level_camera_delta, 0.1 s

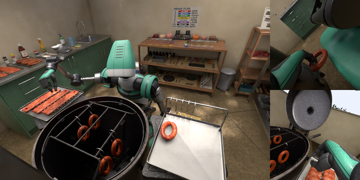R -543 445 705, 27 87 -40, -25 -34 -91, 5, tips 15 32 124, 16 61 125, 6 43 74, -10 40 66, -22 39 59. L -108 1264 824, -18 98 8, 84 20 -50, 19, tips 15 -31 124, 24 -65 125, 6 -65 125, -10 -43 56, -22 -41 51. Base. Camera 1566, -3 56 83, 100 6 0

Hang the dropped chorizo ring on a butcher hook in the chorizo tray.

R500500500500500500501t500499500i499500500m500500500r500501500l500500500 L510482496500500500486t501483494i499509497m499509497r500500500l501501501 B500500500
